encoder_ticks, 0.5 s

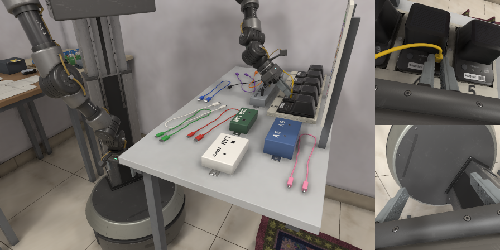R joints 22 -3 -124 39 -27 -16 9, 130 -71 506, -20 6 -98, -76 -64 11, 110. L joints 35 70 -89 98 11 -49 -75, 475 565 851, 65 36 -67, 49 -87 0, 11. Torso joints 856. Base. Camera 1084 -253 1239, -76 43 -48, 51 86 -4
2294,2013,637,2488,1738,1866,2151,110,2451,2849,1030,3165,2175,1495,1197,11,856,0,0,2048

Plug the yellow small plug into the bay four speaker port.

2294,2010,638,2485,1734,1867,2152,110,2445,2835,1029,3139,2179,1509,1200,0,855,0,0,2048
